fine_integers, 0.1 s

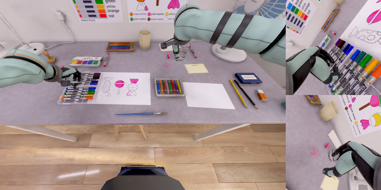R 722 -168 99, 1 -27 -96, 100 1 0, 27, tips 13 12 104, 13 67 105, 5 37 62. L 585 312 38, 0 8 -100, -100 7 1, 6, tips 15 -26 91, 15 -53 91, 5 -36 62. Base. Head 0 33. Camera 285 1 390, 55 0 -83, 0 -100 0
72199,-16803,9862,20604,20897,-2755,2671,1291,1246,10448,1301,6660,10520,545,3695,6243,58487,31171,3782,-21026,22610,937,591,1471,-2619,9064,1491,-5325,9130,477,-3614,6184,0,0,0,-14,5758

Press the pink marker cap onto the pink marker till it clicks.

72269,-16779,9872,20599,20894,-2748,2681,1306,1322,10453,1305,6642,10556,542,3696,6255,58552,31198,3806,-21035,22608,932,579,1469,-2637,9062,1434,-5351,9148,473,-3670,6125,4506,-102,-3,-8,5759
